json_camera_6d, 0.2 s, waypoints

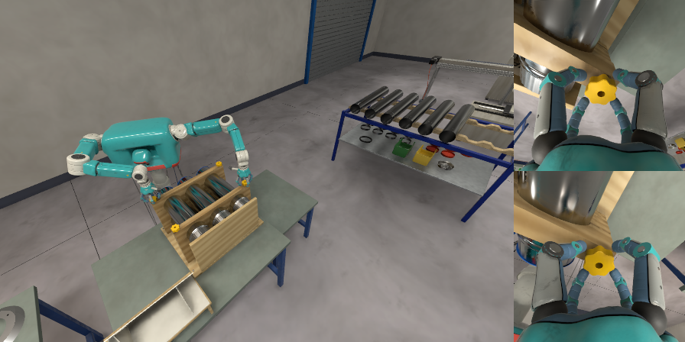R -646 174 1333, 3 77 64, -90 31 -32, 52, tips 0 -33 122, 32 0 122, 0 33 123, -33 0 123. L -79 77 1409, 4 77 63, -49 -54 69, 53, tips 0 34 123, 32 0 123, 0 -32 123, -33 0 123. Base. Camera 1464, -4 -77 -64
{"right": {"position": [-0.646, 0.174, 1.333], "rotation": [0.444, 0.563, -0.697, -0.895, 0.309, -0.321], "gripper": 0.052, "thumb": [0.000, -0.033, 0.122], "index": [0.032, 0.000, 0.122], "middle": [0.000, 0.033, 0.123], "ring": [-0.033, 0.000, 0.123]}, "left": {"position": [-0.079, 0.077, 1.409], "rotation": [-0.872, 0.338, -0.354, -0.488, -0.539, 0.687], "gripper": 0.053, "thumb": [0.000, 0.034, 0.123], "index": [0.032, 0.000, 0.123], "middle": [0.000, -0.032, 0.123], "ring": [-0.033, 0.000, 0.123]}, "base": [0.000, 0.000, 0.000]}

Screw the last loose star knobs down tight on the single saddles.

{"right": {"position": [-0.647, 0.174, 1.333], "rotation": [0.445, 0.564, -0.696, -0.895, 0.309, -0.322], "gripper": 0.056, "thumb": [0.000, -0.035, 0.123], "index": [0.034, 0.000, 0.123], "middle": [0.000, 0.034, 0.123], "ring": [-0.035, 0.000, 0.123]}, "left": {"position": [-0.079, 0.077, 1.410], "rotation": [-0.872, 0.339, -0.354, -0.488, -0.540, 0.686], "gripper": 0.056, "thumb": [0.000, 0.035, 0.123], "index": [0.034, 0.000, 0.123], "middle": [0.000, -0.034, 0.123], "ring": [-0.035, 0.000, 0.123]}, "base": [0.000, 0.000, 0.000]}
